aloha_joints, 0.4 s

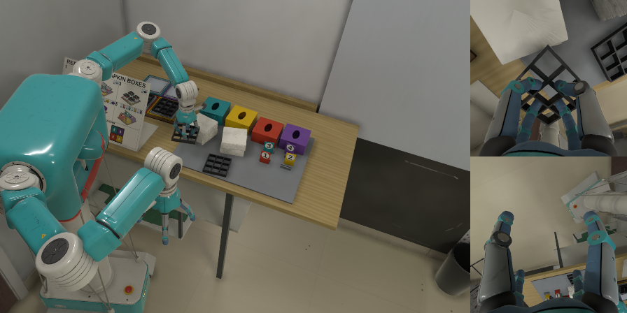R joints 89 69 -60 108 -72 103 143, 417 -260 1136, 0 0 -100, -15 99 0, 126, tips 0 -73 124, 73 0 123, 0 73 123, -72 0 123. L joints 75 80 -86 118 -91 70 49, 392 343 922, 0 0 -100, 100 -8 0, 31, tips 0 21 124, 23 0 123, 0 -23 124, -22 0 123. Torso joints 468. Base. Camera 554 -893 2023, 3 71 -70, 99 5 9
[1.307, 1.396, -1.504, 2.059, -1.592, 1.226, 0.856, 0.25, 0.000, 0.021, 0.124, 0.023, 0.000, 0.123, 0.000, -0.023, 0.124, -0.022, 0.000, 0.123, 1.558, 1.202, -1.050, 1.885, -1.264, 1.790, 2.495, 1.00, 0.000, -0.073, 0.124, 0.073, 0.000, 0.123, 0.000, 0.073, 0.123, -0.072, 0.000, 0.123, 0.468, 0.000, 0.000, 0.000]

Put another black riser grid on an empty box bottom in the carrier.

[1.210, 1.648, -1.499, 2.047, -1.534, 1.158, 0.527, 0.13, 0.000, 0.013, 0.121, 0.014, 0.000, 0.120, 0.000, -0.012, 0.120, -0.014, 0.000, 0.120, 1.557, 1.202, -1.050, 1.885, -1.264, 1.790, 2.495, 1.00, 0.000, -0.072, 0.124, 0.072, 0.000, 0.123, 0.000, 0.072, 0.124, -0.072, 0.000, 0.123, 0.468, 0.000, 0.000, 0.000]
